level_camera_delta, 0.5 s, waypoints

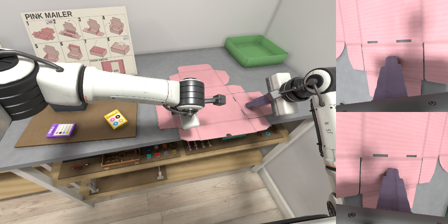R 334 440 425, -17 85 50, -10 -52 85, 0. L 57 440 379, 4 85 53, 21 51 -83, 0. Base. Head -9 49. Camera 1259, 0 75 66, 100 0 0

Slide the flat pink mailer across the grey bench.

R491507426496501501500 L491505429497502501501 B500500500 E499500
